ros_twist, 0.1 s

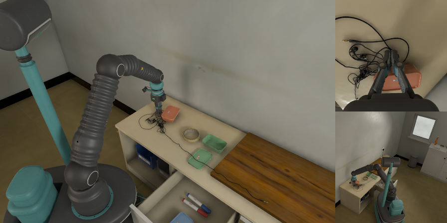R 353 525 425, 0 0 -100, 58 82 0, 1. Camera 399 -596 1282, 0 79 -61, 100 -4 -4

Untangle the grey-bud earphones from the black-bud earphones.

twist: {linear: {x: 0.005, y: 0.006, z: -0.006}, angular: {x: -0.01, y: 0.00, z: -1.05}}
gripper: {position: 0.000}
